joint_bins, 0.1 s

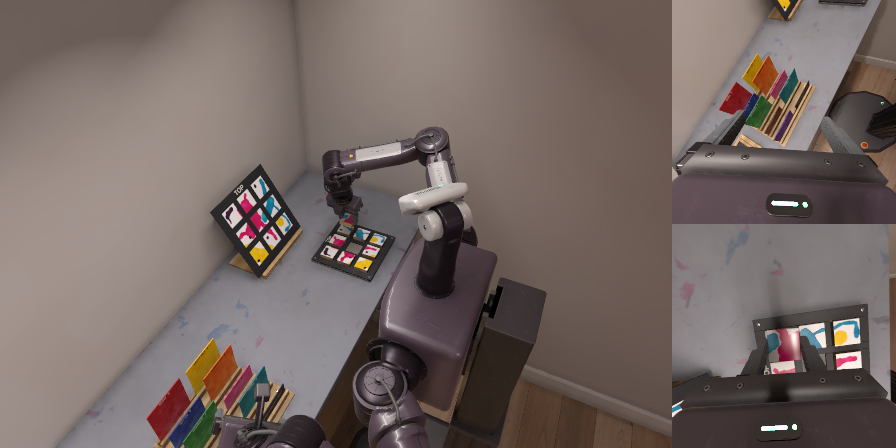R joints 124 61 -134 96 -84 1 33, 463 -452 79, -2 -28 -96, -100 6 0, 45. L joints 86 137 -51 138 -66 52 -132, 284 351 286, 49 -47 -73, -86 -40 -32, 110. Torso joints 703. Base. Camera -65 635 1180, 34 -65 -68, -89 -45 -3

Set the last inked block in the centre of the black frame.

127 119 127 129 128 138 156 82 128 128 128 128 128 128 128 255 128 128 128 128
